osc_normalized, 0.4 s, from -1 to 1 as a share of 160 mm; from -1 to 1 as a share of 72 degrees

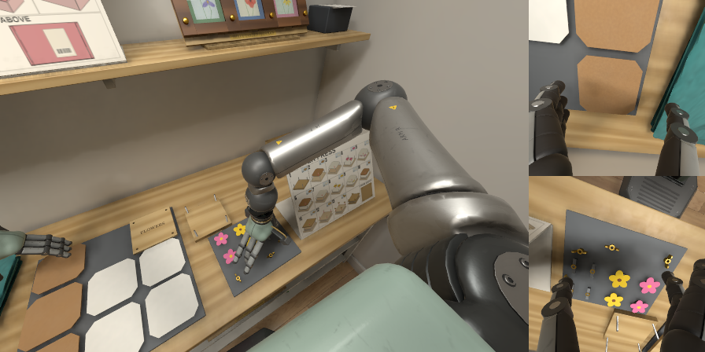R 391 -167 102, 1 -1 -100, -43 90 -1, 126, tips 0 -76 145, 23 102 129, 0 74 146, -23 101 131. L 647 471 97, -1 -1 -100, -9 100 -1, 126, tips 0 81 142, 23 -80 144, 0 -80 144, -23 -80 144. Base. Head -27 45. Camera 129 -37 689, 63 -33 -71, -46 -89 0

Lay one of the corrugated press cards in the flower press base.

[0.000, 0.000, 0.000, 0.000, 0.000, 0.000, -1.00, 0.000, 0.000, 0.000, 0.000, 0.000, 0.000, 0.000, 0.000, 0.000, 0.000, 0.000, 0.000, 0.000, 0.000, 0.000, 0.000, 0.000, 0.000, -1.00, 0.000, 0.000, 0.000, 0.000, 0.000, 0.000, 0.000, 0.000, 0.000, 0.000, 0.000, 0.000, 0.005, 0.007, -0.017, 0.000, 0.000]
